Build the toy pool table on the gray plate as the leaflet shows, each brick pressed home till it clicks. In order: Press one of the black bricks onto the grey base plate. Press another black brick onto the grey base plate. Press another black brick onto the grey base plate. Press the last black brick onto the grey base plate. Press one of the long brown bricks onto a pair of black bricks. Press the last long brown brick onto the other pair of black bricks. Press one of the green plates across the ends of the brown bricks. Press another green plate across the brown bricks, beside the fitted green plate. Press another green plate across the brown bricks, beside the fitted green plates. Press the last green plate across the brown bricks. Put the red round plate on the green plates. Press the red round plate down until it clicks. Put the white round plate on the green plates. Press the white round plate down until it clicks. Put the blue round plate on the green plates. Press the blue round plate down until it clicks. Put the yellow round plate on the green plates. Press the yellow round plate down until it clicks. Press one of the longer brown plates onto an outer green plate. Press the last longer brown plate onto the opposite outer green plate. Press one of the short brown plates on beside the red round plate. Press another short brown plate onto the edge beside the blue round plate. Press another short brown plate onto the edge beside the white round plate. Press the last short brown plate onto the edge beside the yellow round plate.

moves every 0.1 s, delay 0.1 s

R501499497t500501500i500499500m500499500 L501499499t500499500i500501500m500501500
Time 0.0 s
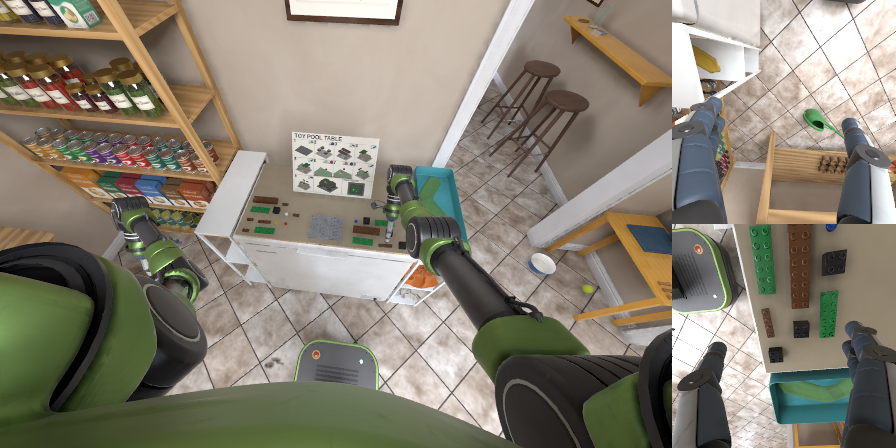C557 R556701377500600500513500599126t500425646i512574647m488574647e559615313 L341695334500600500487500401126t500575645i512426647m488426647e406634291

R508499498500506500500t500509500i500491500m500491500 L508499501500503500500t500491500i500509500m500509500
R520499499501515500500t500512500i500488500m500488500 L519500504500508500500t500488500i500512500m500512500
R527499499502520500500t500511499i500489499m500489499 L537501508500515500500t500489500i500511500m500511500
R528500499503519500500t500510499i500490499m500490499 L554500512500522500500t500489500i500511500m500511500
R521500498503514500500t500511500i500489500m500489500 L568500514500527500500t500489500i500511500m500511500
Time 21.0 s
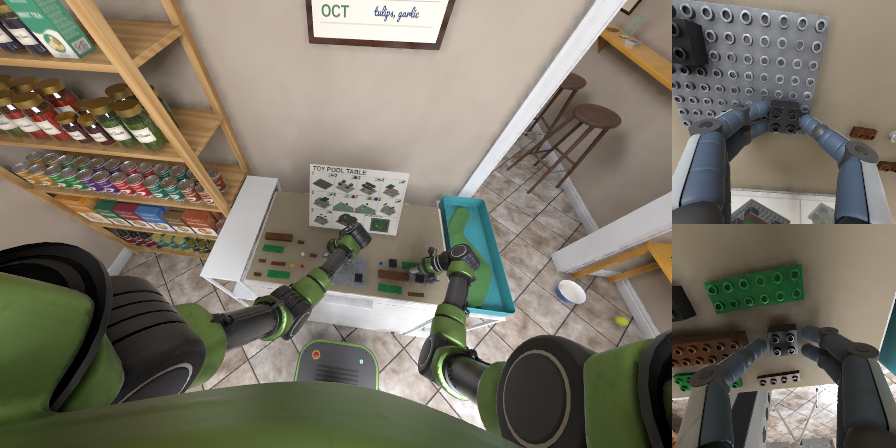C557 R590727328500600500599500483036t500473645i512526647m488526647e566654250 L503725347500600500401500511035t500526644i512474646m488475646e469649277

L499476499
R499500499t500502500i500498500m500498500 L499475499
Rt500514495i500490496m500490496 L499479500t500501500i500499500m500499500
Rt500523490i500482493m500482493
Rt500524489i500481493m500481493 L499494499
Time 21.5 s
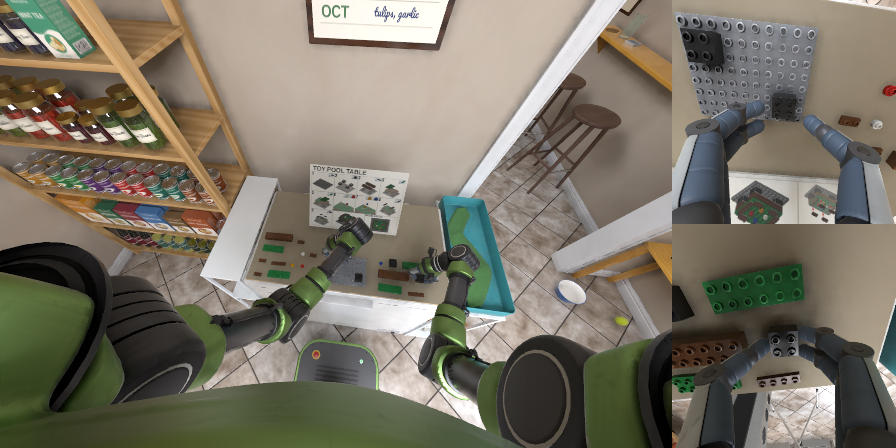C557 R590727328500600500599500483028t500477644i512522646m488522646e566654251 L503716347500600500401500511042t500530645i512471646m488471646e468650276

Rt500525489i500479493m500479492
hold
hold
R496490500i500479492 L489497504t500505500i500495500m500495500
R491481501 L477495510t500513500i500487500m500487500
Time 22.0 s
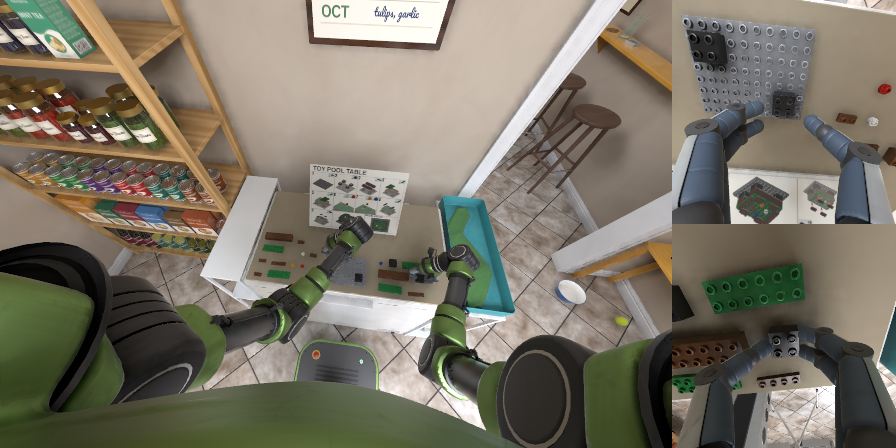C557 R590727328500600500599500483026t500479643i512522646m488521646e566654250 L503715347500600500401500511044t500531645i512470646m488470646e468650276

R477474505500499500500 L460495518t500520500i500480500m500480500
R461474509 L447496523t500525500i500475500m500475500
R445478513500498500500 L436497528t500524500i500474500m500474500
R435483515500498500500 L430498531t500522500i500479500m500479500
R430488517500498500500 L427500532
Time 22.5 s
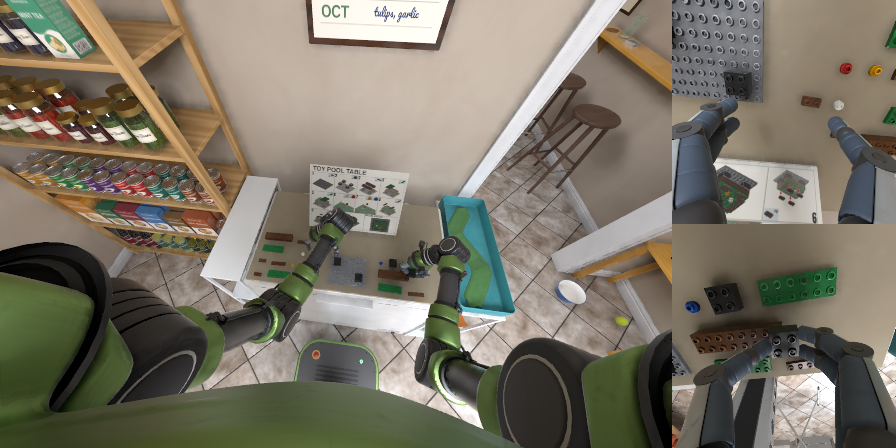C557 R576718331500600500599500484026t500479643i512522646m488521646e563655248 L484713356500600500401500511107t500563646i512438647m488438647e463651277

R429493517500498500500 L426502532t500509499i500491499m500491499
R428498517500498501500 L426503532t500504500
R429501517500498501500 L427504532501499500500
R433505516500498501500 L431506531
R438508515 L437509528
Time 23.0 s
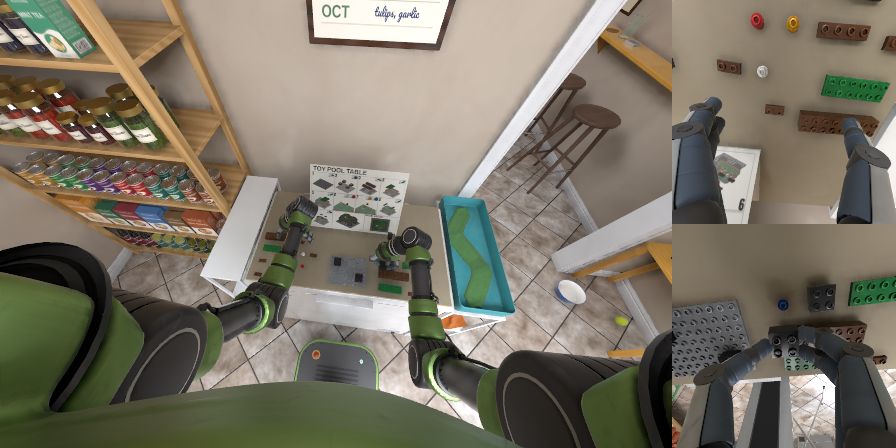C557 R547716339501600499599499487026t500479643i512522646m488521646e559655250 L453715369501600500401501510126t500575646i512426646m488426646e455650282

R448512512501498501500 L448511523
R458514510 L460512517
R473515506 L474513510
R485515503 L486512505
R494513500 L494508501
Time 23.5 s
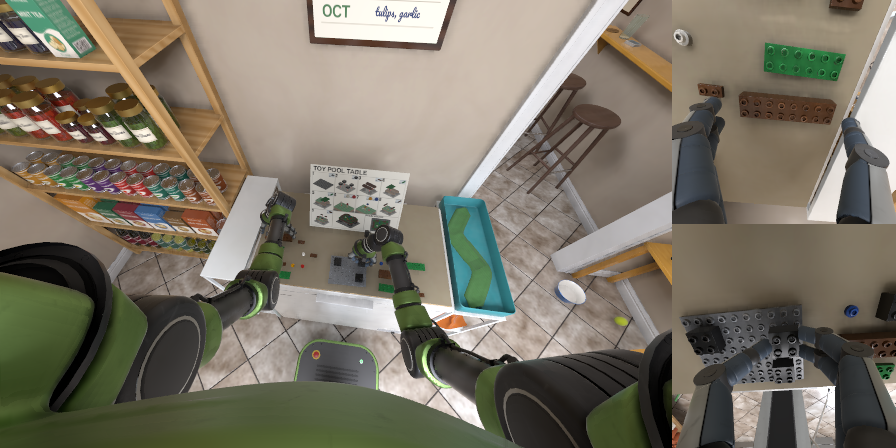C557 R528722343500600500599500489026t500479643i512522646m488521646e556654256 L435720378501600500401501510126t500575646i512425646m488426646e450646291

R498510499 L499503500
hold
hold
hold
hold
hold
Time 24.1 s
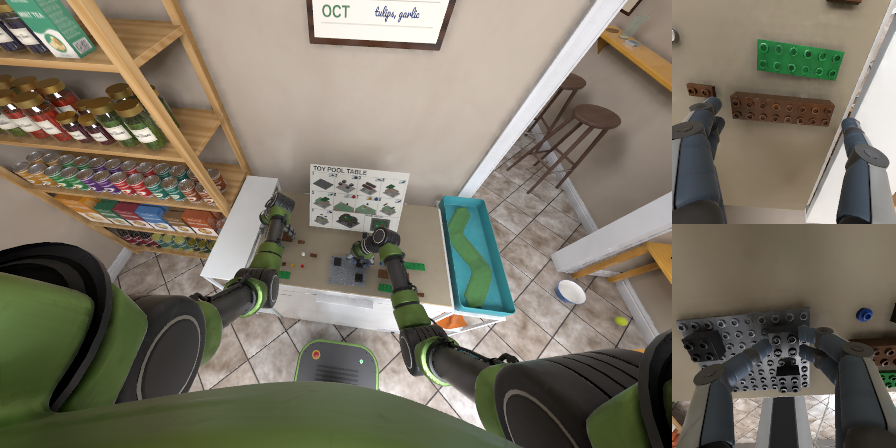C557 R527725344500600500599500489026t500479643i512522646m488521646e555653257 L434722378500600500401500510126t500575646i512425646m488426646e449646292

hold
L501500499
hold
L501499499
hold
hold
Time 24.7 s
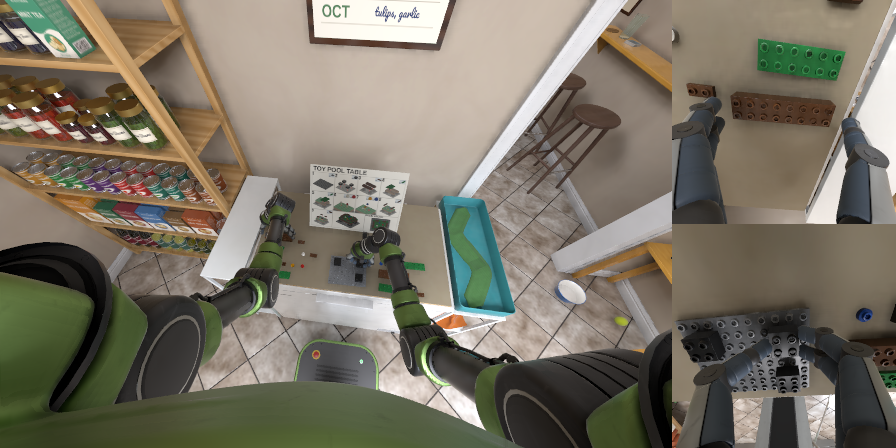C557 R527725344500600500599500489026t500479643i512522646m488521646e555653257 L434722378500600500401500510126t500575646i512425646m488426646e449646292

R500503499
R500507499
R500510499
R500512499
R500510499
hold
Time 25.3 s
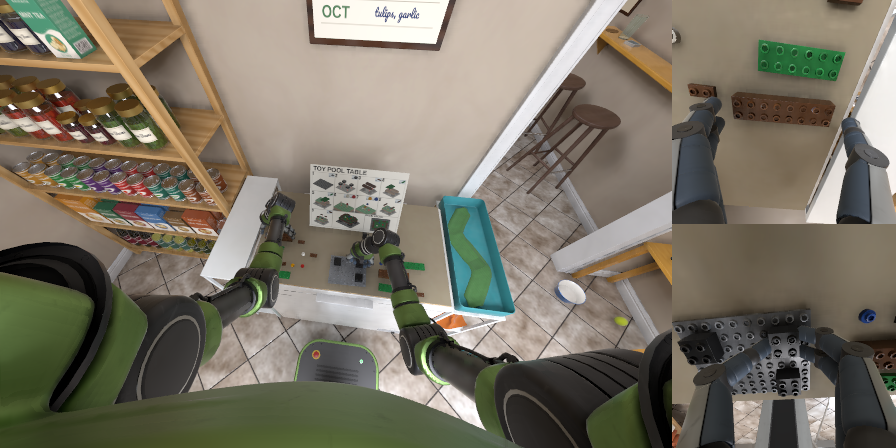C557 R527726344500600501599500489025t500479643i512521645m488521645e555653258 L434722379500600500401500510126t500575646i512425646m488426646e450646293

hold
R500509499499500500500
hold
hold
R501504499t500512496i500489497m500489497
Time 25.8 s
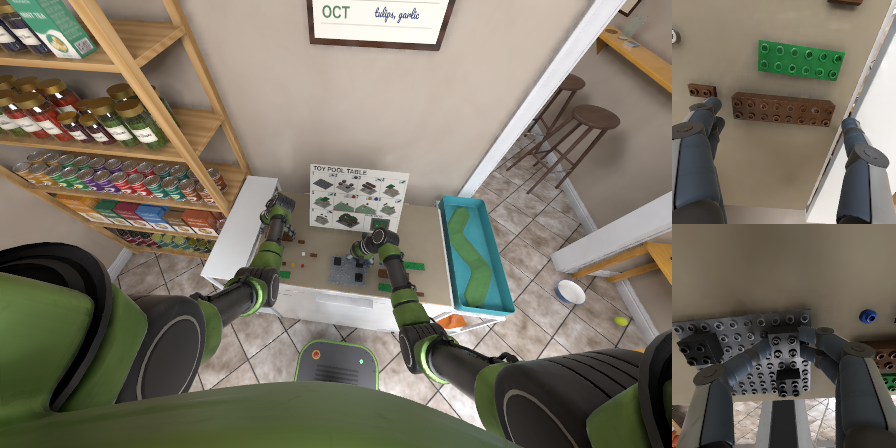C557 R527726345500600500599500490025t500480643i512522645m488522645e555653259 L434722379500600500401500510126t500575646i512425646m488426646e450646293

R501500499t500499500i500499500m500499500
R501499499t500498500i500501500m500501500 L500500500
R501497499t500498500i500502500m500502500
R504487499t500497500i500503500m500503500
R512477499i500503500m500503500
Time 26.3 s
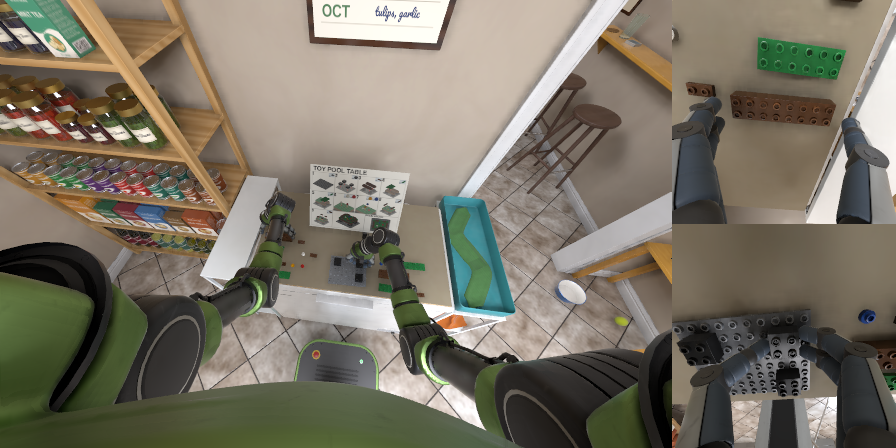C557 R527726344500600500599500489031t500476643i512524646m488524646e555653257 L434722378500600500401500510126t500575646i512425646m488426646e450646292

R533474499t500498500
R554479500t500496501i500504501m500504501
R570488501t500495502i500504501m500504501
R574495502
R567501502t500497501i500502500m500502500
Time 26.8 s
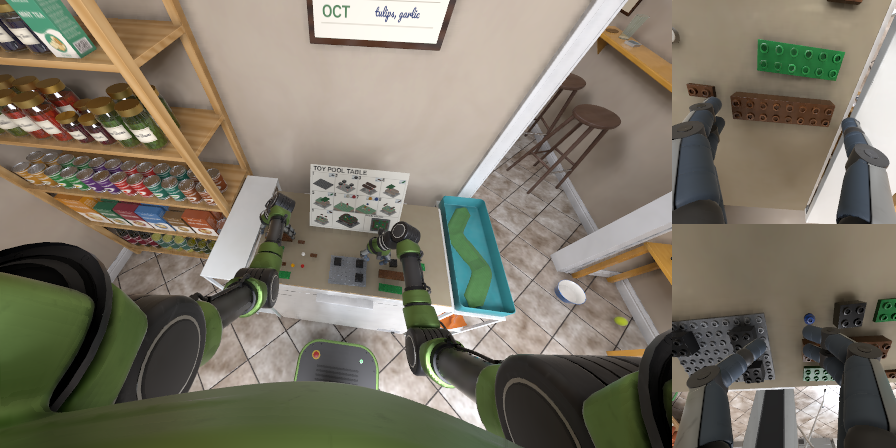C557 R545718345500600500599500489041t500471645i512529646m488529646e558654256 L434722378501600500401500510126t500575646i512425646m488426646e450646292

R555505501
R538508500500501499500i500501500m500501500
R523509500t500499500
R511507499
R504504499
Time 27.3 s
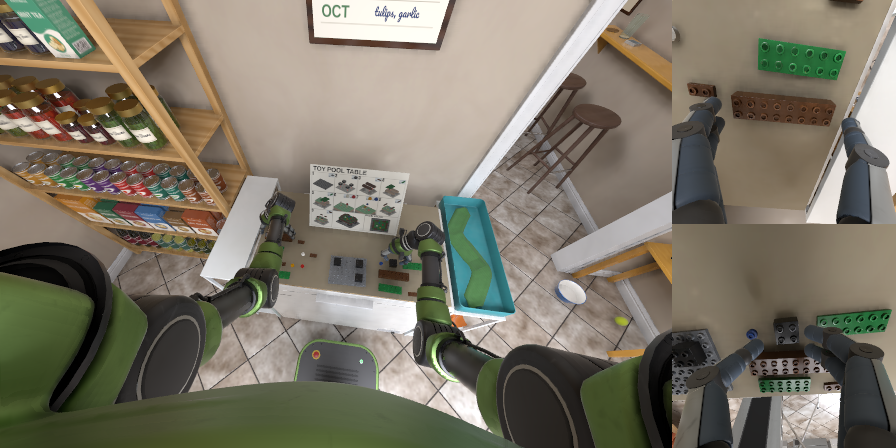C557 R564720345500600500599500489045t500468645i512530646m488530646e563653259 L434722378500600500401500510126t500575646i512425646m488426646e449646292

hold
hold
hold
R499505498500499500500
R499510498500498500500
R499514498
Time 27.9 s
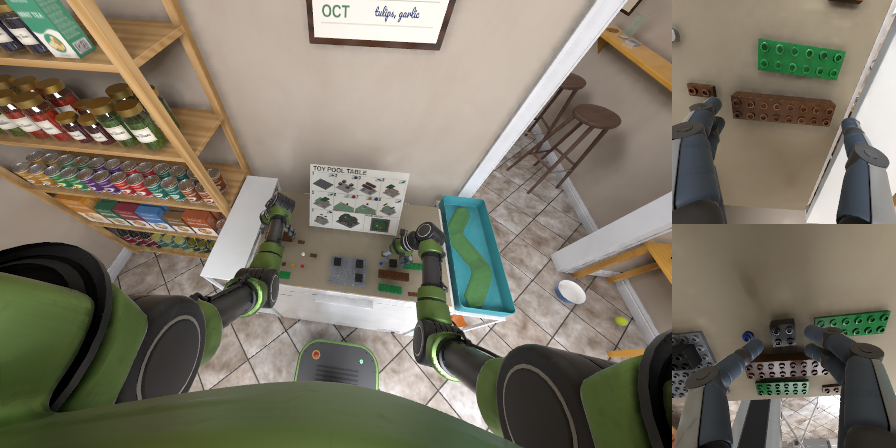C557 R564722345500600500599500489045t500468645i512530646m488530646e563653259 L434722378500600500401500510126t500575646i512425646m488426646e449646292

R499514499t500504500i500496500m500496500
R500511499t500512500i500489500m500489500
R500507499t500506499i500495499m500495499
Rt500502500i500498500m500498500
R500501499t500501500i500499500m500499500
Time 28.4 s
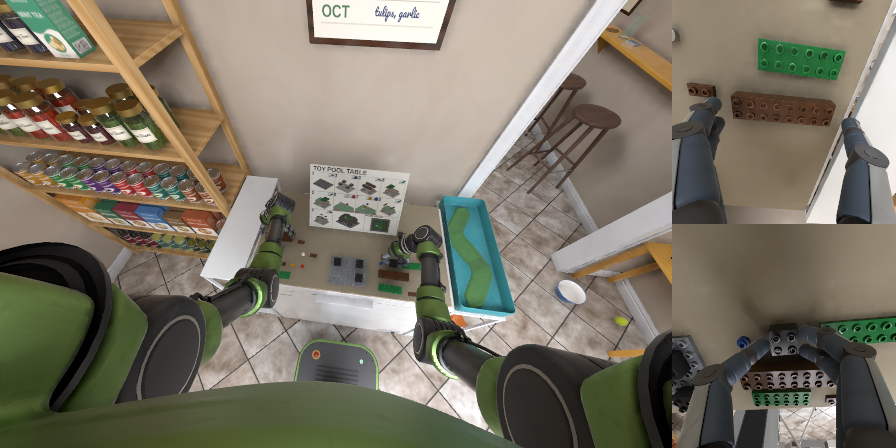C557 R564727345500600500600500490031t500476645i512524646m488523646e563652260 L434722378500600500401500510126t500575646i512425646m488426646e449646292

Rt500513496i500490498m500490498
Rt500523491i500482494m500482494
Rt500527488i500479492m500479492
Rt500524489
Ri500479492m500479492
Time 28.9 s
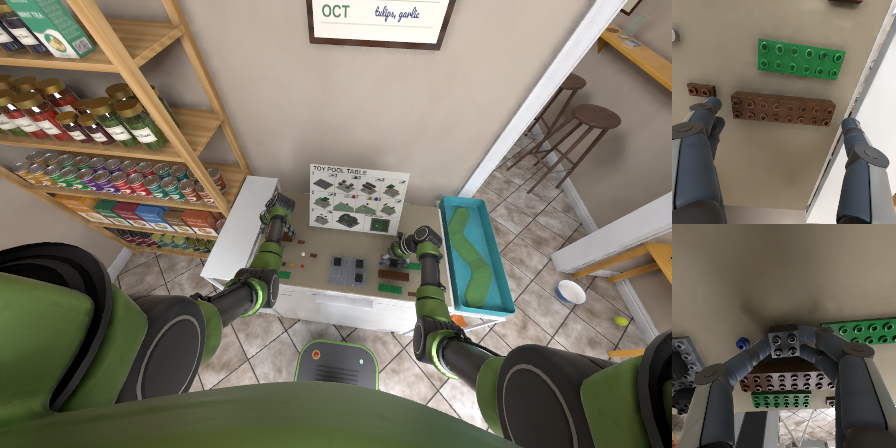C557 R564727345500600500600500490026t500479644i512522646m488522646e563652261 L434722378500600500401500510126t500575646i512425646m488426646e449646292

hold
R497494498t500523490
R492485497
R479478494
R461477490
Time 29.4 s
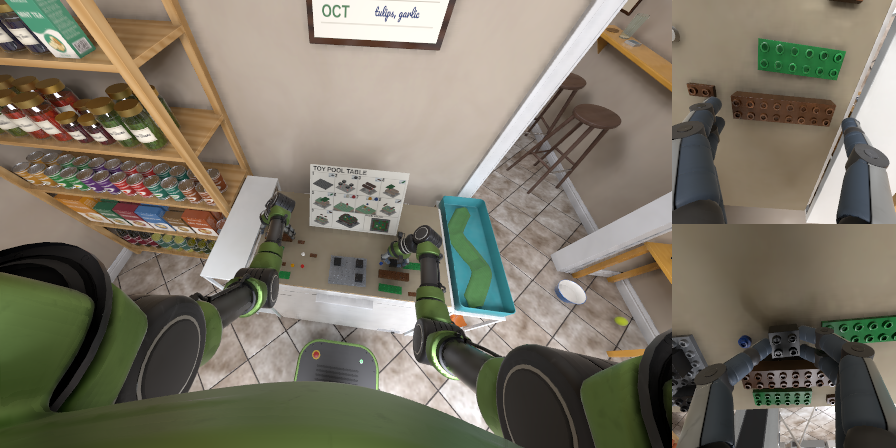C557 R563726345500600500600500490026t500480644i512522646m488522646e563653260 L434722378500600500401500510126t500575646i512425646m488426646e449646292

R443480485
R431485483
R424490481
R422495480
R422499480
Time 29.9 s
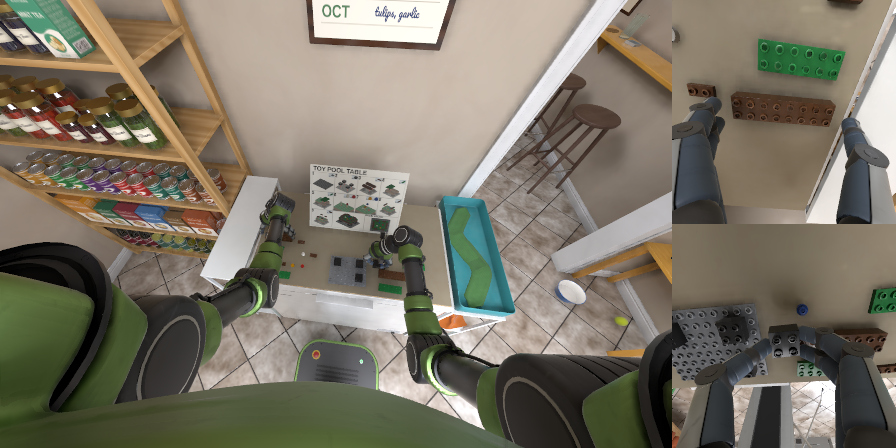C557 R541718340501600500600499490026t500480644i512522646m488522646e558654252 L434722378500600500401500510126t500575646i512425646m488426646e449646292

R425503481
R431506483
R440509485
R454511488
R469513491
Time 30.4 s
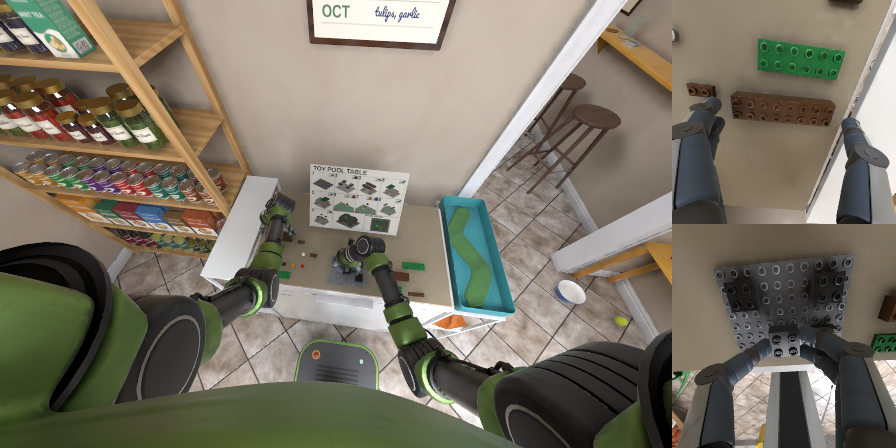C557 R510719332501600500600499490026t500480644i512522646m488522646e554655249 L434722378500600500401500510126t500575646i512425646m488426646e450646292

R482513494
R492512497
R498508498
R500504499
hold
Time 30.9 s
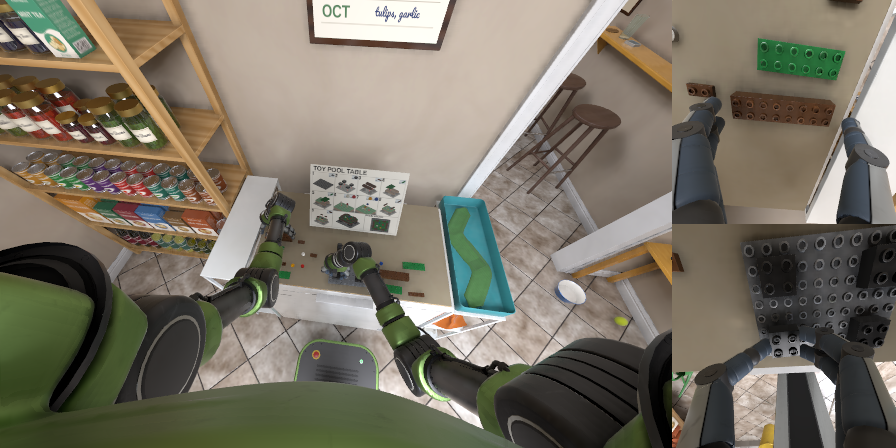C557 R502725330500600500600500490026t500480644i512522646m488522646e552655250 L434722378500600500401500510126t500575646i512425646m488426646e450646292

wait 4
R501500499
hold
hold
R501504499
R501507499
R501510499
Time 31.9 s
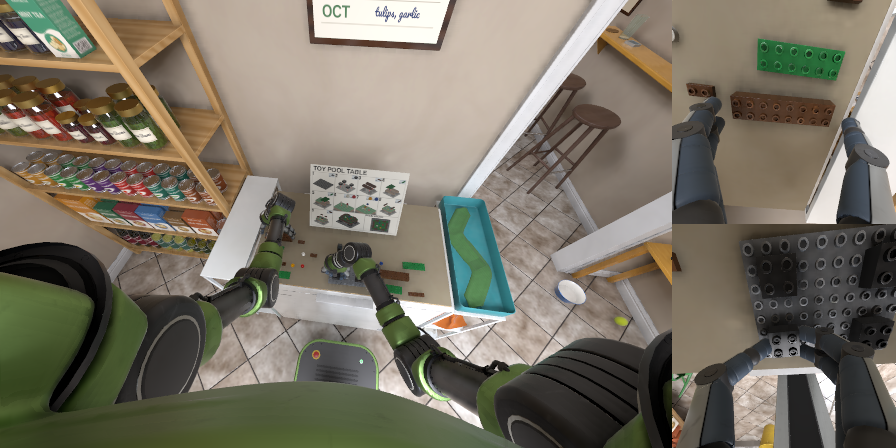C557 R502725330500600500600500490025t500480644i512522646m488522646e552655250 L434722378500600500401500510126t500575646i512425646m488426646e450646292

R501512498
R501511499
Rt500525489
hold
hold
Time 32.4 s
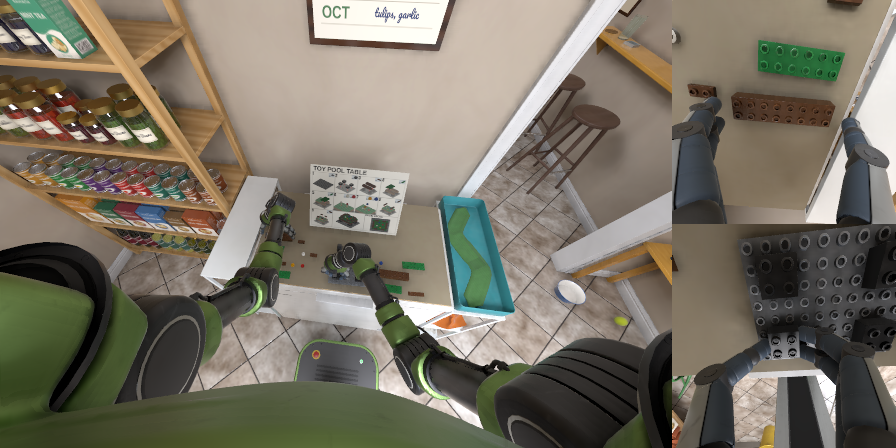C557 R501727331500600500600500490025t500479644i512522645m488521645e552655252 L434722379500600500401500510126t500575646i512425646m488426646e450646293

hold
Lt500505497i500496498m500496498
Lt500514492i500486493m500486493
Lt500522486i500478487m500477487
Lt500522484i500477485m500477485
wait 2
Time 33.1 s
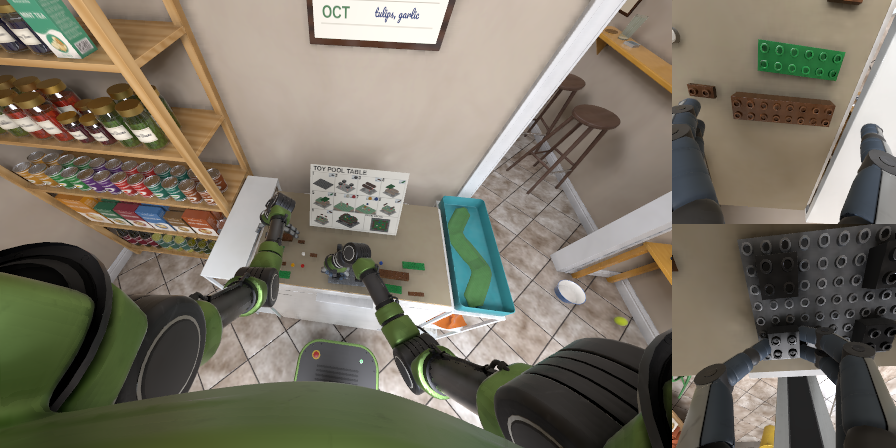C557 R501727331500600500600500490025t500479644i512522645m488522645e552655252 L434722379500600500401500510126t500596633i512405635m488405635e450645294

Li500497497m500497497
hold
R502509498t500519493i500484496m500484496 Lt500495503i500504502m500504502
R502505498t500507498i500494499m500494499 L501502500t500487509i500513508m500513508
R502501498t500499500i500501500m500501500 L501505500t500487509i500513508m500513508
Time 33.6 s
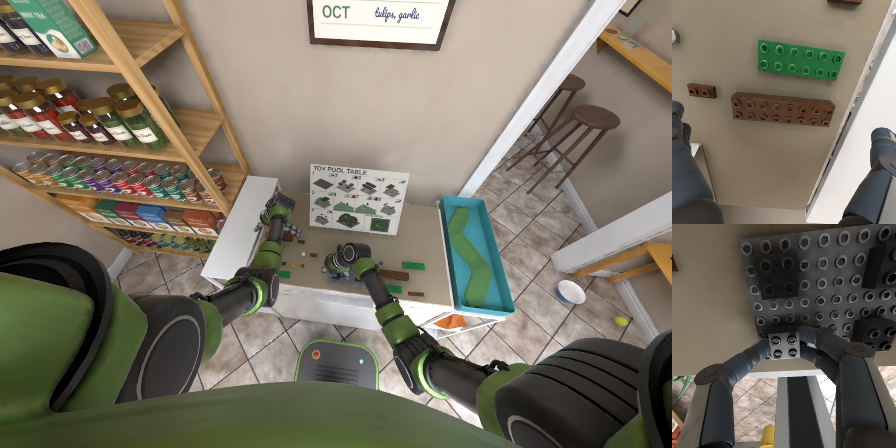C557 R501726331500600500600500490026t500479644i512522645m488522645e552655252 L434722379500600500401500510126t500598630i512401631m488401631e450645293

R501499498t500498500i500502500m500502500 L501507500t500489508i500512508m500512508
R501498499t500498500i500503500m500503500 L501507499500501501500t500492505i500510506m500511507
R501494498t500497500i500504500m500504500 L501506499t500495503i500506504m500506504
R501489498 L501506498t500496503i500505503m500505503
R501482498t500498500 L500506498500500500500t500497502i500504502m500504502
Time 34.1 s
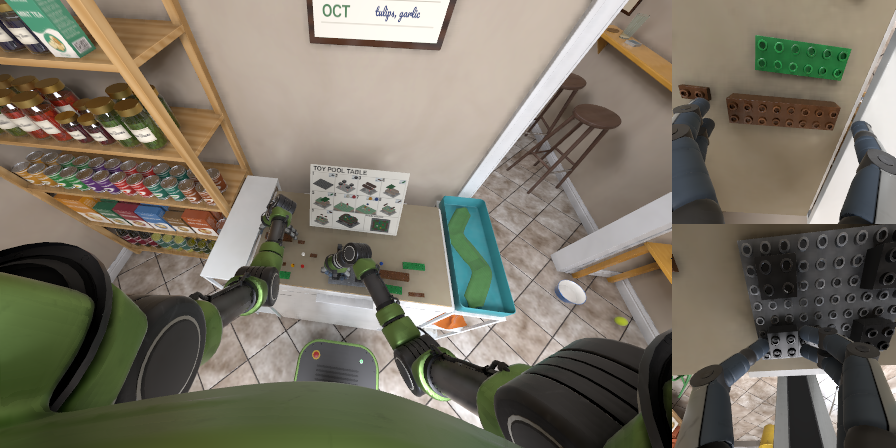C557 R502725330500600500600500490034t500475644i512526645m488526645e552655250 L434725378500600500401500511126t500583640i512417641m488417641e450645293

R500478499t500497501i500502501m500502501 L500507498t500499501i500501501m500502501
R500476499t500496501i500502501m500502501 L500506499t500489504i500509504m500509504
R500476499i500502501m500502501 L500505500t500493504i500505504m500505504
R500483499 Lt500491503i500510504m500509504
Ri500501500m500501500 Lt500493501i500509502m500509502
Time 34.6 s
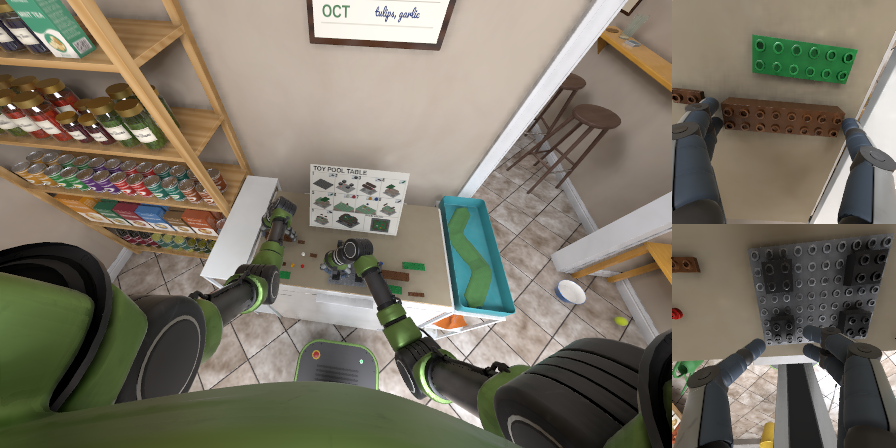C557 R502716330500600500600500490041t500470645i512529646m488529646e553655249 L434728378500600500401500511126t500575645i512424645m488424646e450645294

Rt500499501i500501500m500501500 Lt500495500i500510501
Rm500501500 Lt500495502i500503501m500503501
Lt500481505i500511504m500511504
Lt500468506i500521506m500521506
R501499499 Lt500466505i500527506m500527506
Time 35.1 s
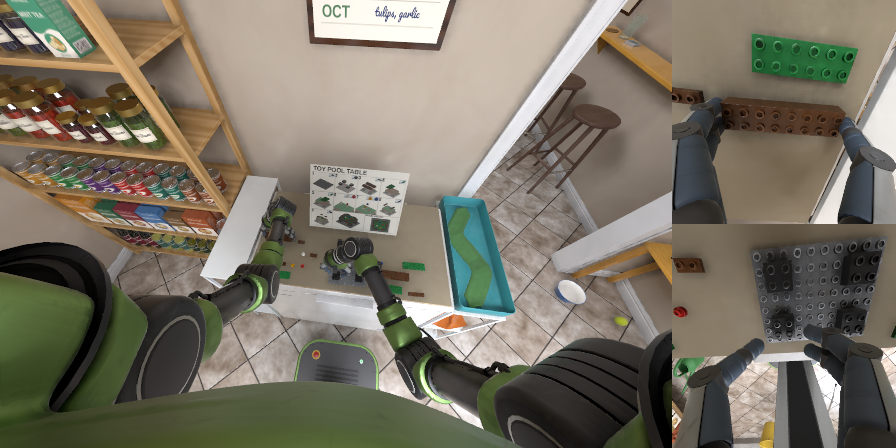C557 R502715330500600500600500490043t500469646i512529646m488529646e553655249 L434728378500600500401500511123t500570646i512429646m488429647e450644294

Lt500466504i500528505m500528505
L501500498
hold
R506498499t500492500i500508500m500508500 L504494498500497500500
R517496499500501500500t500483500i500517500m500517500 L510485498500491500500
R533494500t500477500i500524500m500524500 L522477499500478500500
R550495500t500474500i500526500m500526500 L538476500501462500500
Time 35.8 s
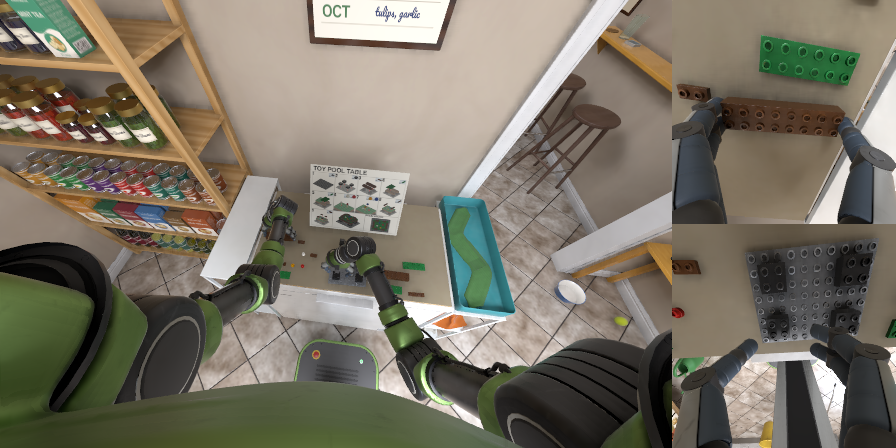C557 R505714330500600500599500490066t500458646i512540647m488541647e553655248 L436725378500600500400500505122t500569646i512430647m488430647e450645294

R563497500500501500500t500474499i500524500m500524500 L551479498505448498500
R573499500t500482500i500518500m500517500 L559485495511440495500
R577501500500502500500t500489500i500512500m500512500 L561488492515437492500
R579503500t500495499i500507499m500507499 L561491488517436488500
R576505500t500497499 L560493484513435484500
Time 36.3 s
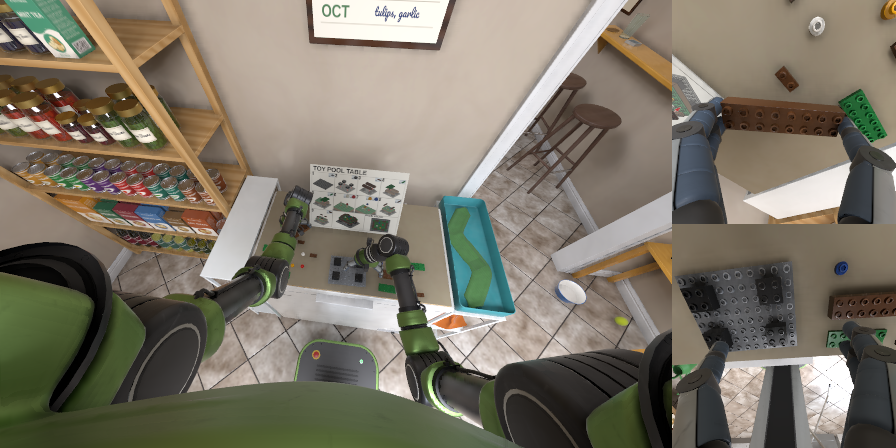C557 R532714331499600500599501488126t500427646i512572647m488572647e557656242 L458718378502599515425511434122t500569646i512430647m488430647e456642298

R571508500500501499500i500501500m500501500 L560495480507435481500
R562511500500501499500 L560496477500434480500
R551513500 L560497474494434480500
R536514500500501499500 L559498469488434483500
R521514500 L557498465482435488500
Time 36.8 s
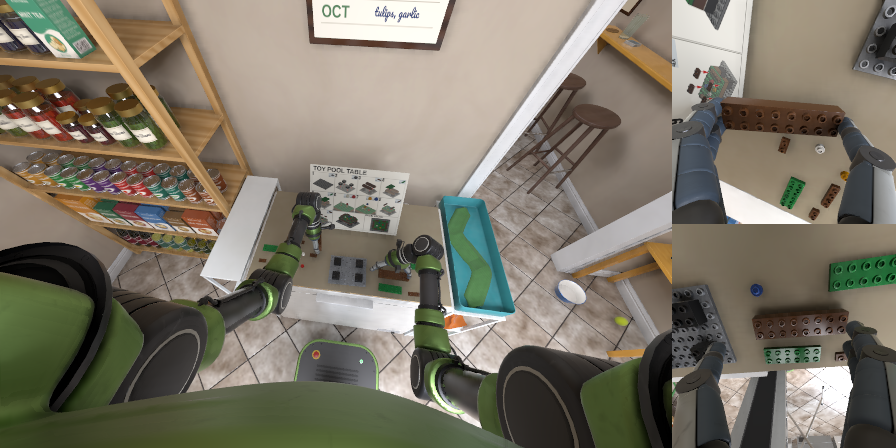C557 R559718331499600500599501486126t500425645i512574647m488574647e559655244 L483716370505597525514524404122t500569646i512430647m488430647e458646290

R510512499 L555499461479435492500
L554500459480436496500
L551501458484439498500
L546503460490445499500
L537504466495454499500
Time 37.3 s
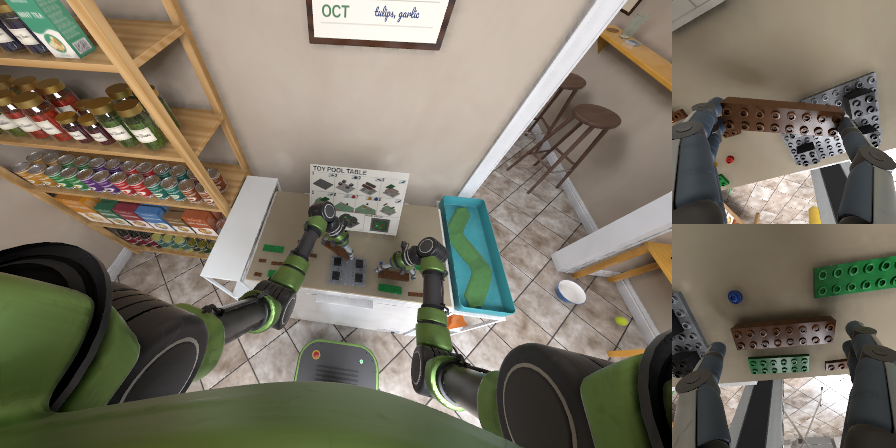C557 R563722331500600500599500486126t500425645i512574647m488574647e560655245 L505717354499600502587502451122t500569646i512430647m488430647e460649282

L528506473499465499500
L518507482500477498500
L509508490
L503507497
hold
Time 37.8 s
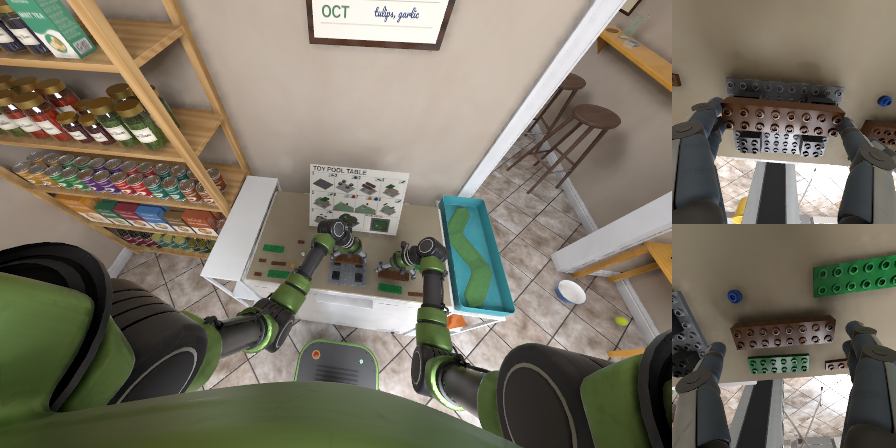C557 R563722332500600500599500486126t500425645i512574647m488574647e560655246 L515719346500600500599500489122t500569646i512430647m488430647e459653271

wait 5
R499500500
hold
hold
R499499499
hold
hold
L500499498
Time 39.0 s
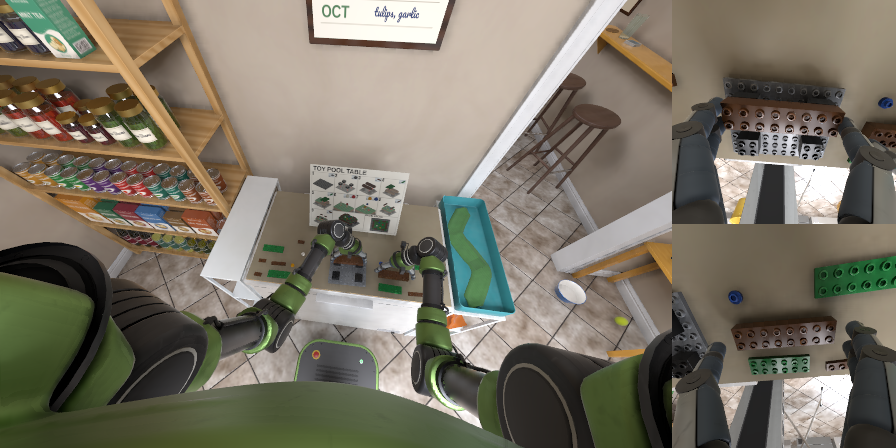C557 R563722332500600500599500486126t500425645i512574647m488574647e560655246 L515720346500600500599500490122t500569646i512430647m488429647e459653271

L500498498
L500499498
L500501499
L500507499
L500512499
L500518499
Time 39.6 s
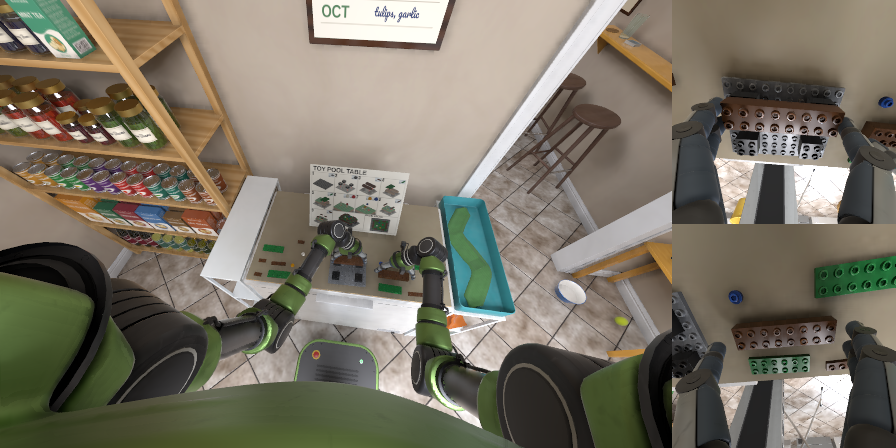C557 R563722332500600500599500486126t500425645i512574647m488574647e560655246 L515720345500600500599500490122t500569646i512429647m488429647e459653271

L499523499
L499521499
hold
L498518499499500501500
hold
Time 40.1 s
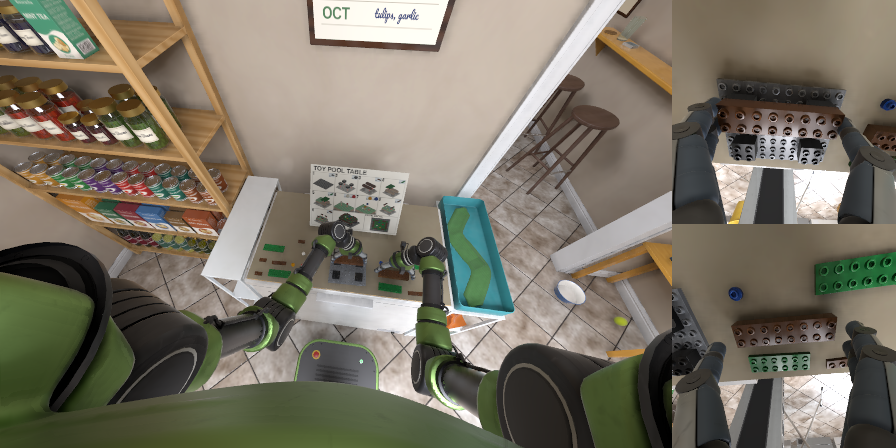C557 R563722333500600500599500486126t500425645i512574647m488574647e561655248 L516723347501600501599499490123t500567646i512427646m488427646e460653274

hold
hold
Rt500499500i500502499m500502499
Rt500491496i500509496m500509496
Rt500482489i500519489m500519489
Rt500477484i500524484m500524484
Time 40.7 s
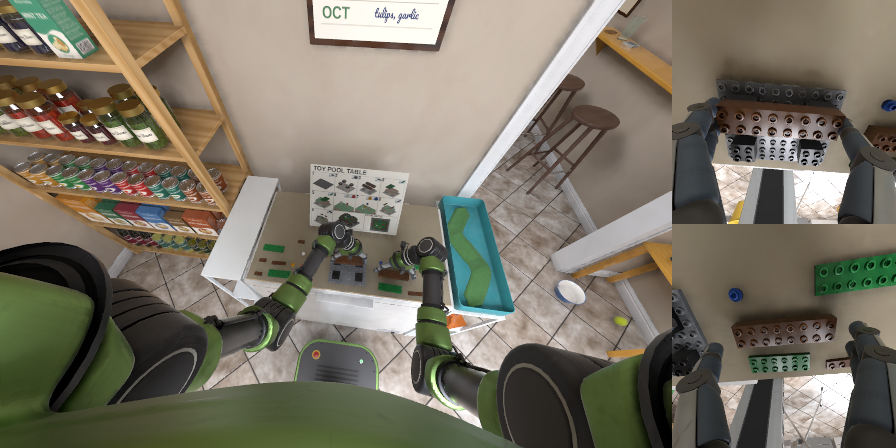C557 R563722333500600500599500486126t500419643i512580644m488579644e560655247 L516723347501600501599499490123t500567646i512427646m488427646e460653273

Rt500481486i500519486m500520486
Rt500489491
Ri500505496
hold
hold
R500503501t500509506i500490506m500490505 L498508498t500484503i500515504m500515504
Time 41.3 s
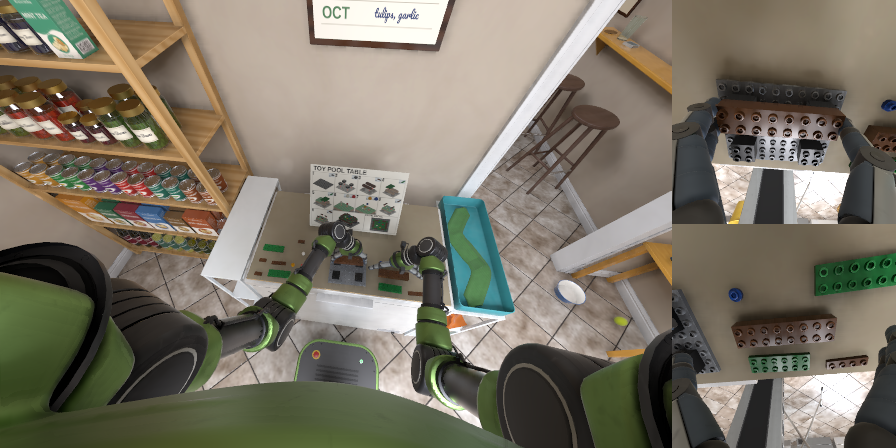C557 R563722333500600500599500486126t500397627i512602629m488602629e560655247 L516723347501600501599499490123t500567646i512427646m488427646e460653273

R500506501t500513509i500487508m500487508 L498501498t500499500i500500501m500500501
R500507501t500513509i500488508m500489506 L498499499t500501500i500498500m500498500
R500507500t500511508i500489507m500489507 L498497499t500502501i500497500m500497500
R499506499t500511508i500492506m500489508 L498493498t500503501i500497499m500497499
R499507498t500506503i500494503m500494503 L499488497t500508498i500494497m500494497
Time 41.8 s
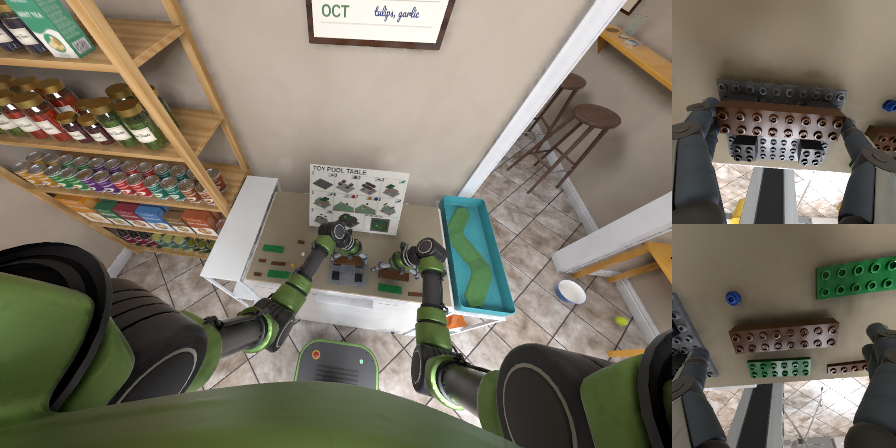C557 R562724331500600500599500486126t500411637i512588638m488588637e560655246 L515722345500600500599500490126t500571645i512424645m488424645e459653271

R499507498t500503502i500497502m500498502 L499482497t500509496i500497498m500497498
R499507498t500504502i500497501m500497501 L500478499t500506497i500499499m500499499
R500506499t500513506i500491504m500490505 L500476500
R500506500t500505503i500494504m500493504 L500476500
Rt500509502i500492504m500491503 L500483500
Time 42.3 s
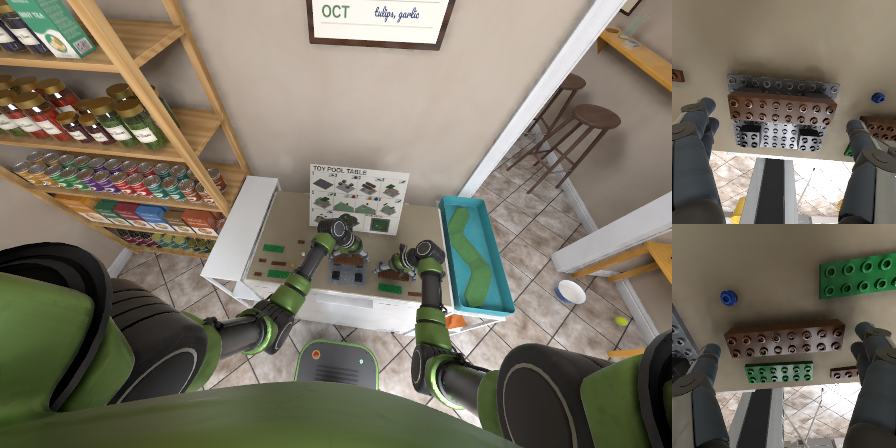C557 R562727331500600500599500486126t500422643i512580643m488579643e560655246 L515715345500600500599500490126t500580643i512421643m488421643e459653270

Ri500492502m500491501 L499491499
Rt500505500i500490501m500493501
Rt500502501i500498501m500497501
Rt500516505i500491504m500489504
Rt500529505i500481505m500479505
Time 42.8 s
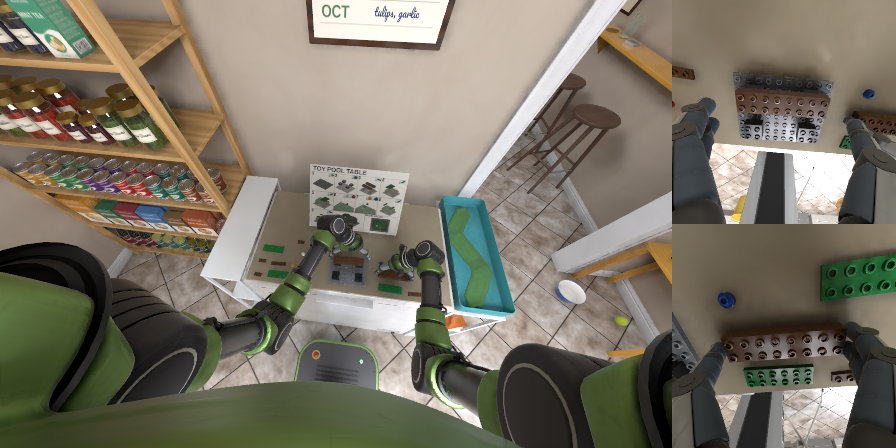C557 R563728332500600500599500486126t500428644i512571646m488571646e560655246 L515711345500600500599500490126t500580642i512421643m488421644e458653270

Rt500536504i500473505m500472505
Rm500471505
Ri500473505
hold
Li500501501m500501501
Lt500499501i500502501m500502501
Lt500497502i500503502m500504502
Lt500496502i500504502m500504502
Lt500496502i500504502m500504502
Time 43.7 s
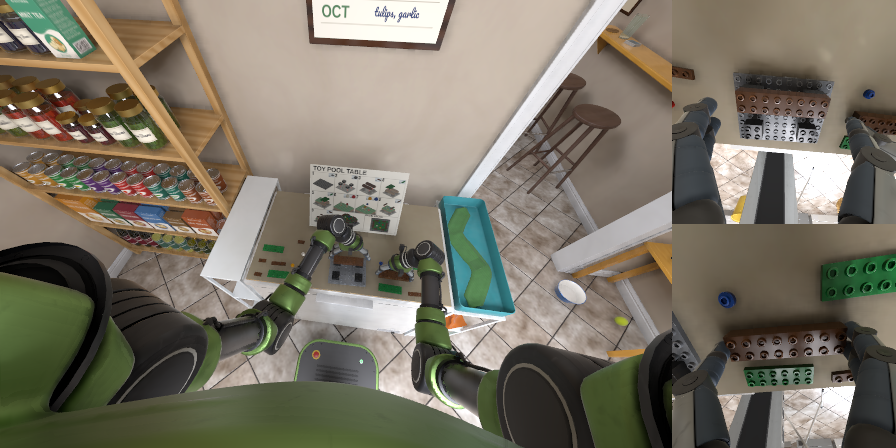C557 R562728332500600500599500486122t500432646i512571647m488571646e560655246 L515711345500600500599500490126t500579643i512422644m488422645e459653270

hold
Lt500499501m500501501
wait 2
R498492499 L488497497500493500500t500491500i500509500m500509500
R495484499 L474495495500485500500t500488500i500513500m500512500
R484478498 L455495492500473500500t500489500i500512500m500511500
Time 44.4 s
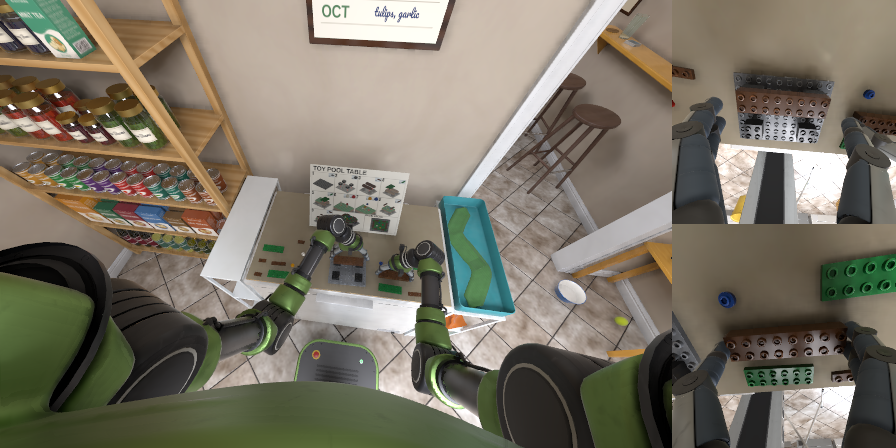C557 R562727331500600500599500486122t500432646i512571647m488571646e560655246 L514711345500600500600500491126t500573646i512429647m488428647e458653269

R471477497 L440496489500465500500t500489500i500512500m500510500
R457479497500499500500 L429499487500458500500t500489500i500512500m500511500
R447483497 L422501486501454501500t500489500i500512500m500511500
R441487498500498500500 L419504486501452501500t500489499i500512498m500511499
R439491498 L419506486500451501500t500489497i500512493m500511497
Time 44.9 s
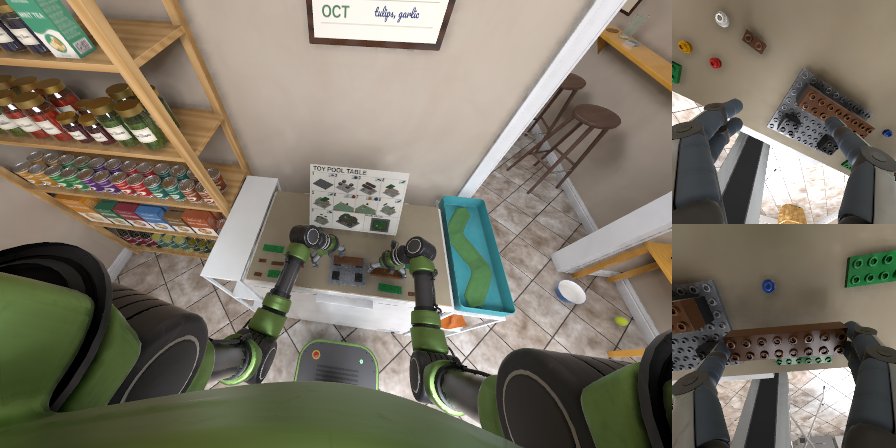C557 R550719331500600500599500486122t500432646i512571647m488571646e559656243 L490710341501600499592500540088t500554646i512449647m488447647e449656252

R440495497 L419510486500451501500t500489492i500513488m500511492
R442498497500499501500 L420513486500452501500t500486485i500512487m500513485
R448500497500499501500 L425517486500454501500t500488487i500511491m500512487
R454501497500498501500 L431521487501459501500t500489492i500509496m500511492
R462503497 L445525489501467502500t500495497i500502498m500503497
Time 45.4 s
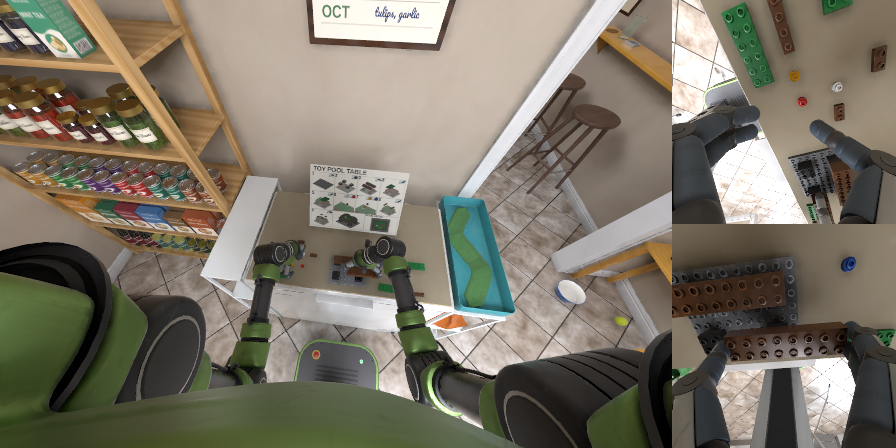C557 R526717331501600500599499488122t500432646i512571647m488571646e557656244 L457714336501600499544500590048t500534632i512470632m488468633e448655234

R470504498 L459527492500475502500t500496499i500503499m500505499
R480507498 L475524495500485502500t500498499m500502499
R489507499 L487520497500492501500t500494498i500505499m500504499
R495507499 L495513498t500498500i500501500m500501500
R498506499 Lt500495498i500504499m500504499
